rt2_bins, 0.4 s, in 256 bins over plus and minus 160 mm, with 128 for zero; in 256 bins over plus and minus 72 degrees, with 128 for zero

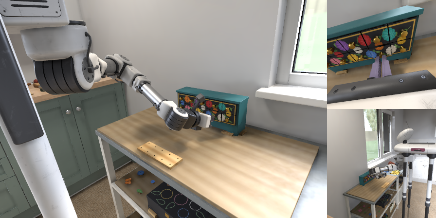R 722 -97 91, 94 1 -34, 1 -100 0, 5. Base. Camera 99 -490 427, 63 69 -36, 71 -70 -8

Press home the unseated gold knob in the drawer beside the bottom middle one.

0 135 128 128 128 128 128 237 128 128 128
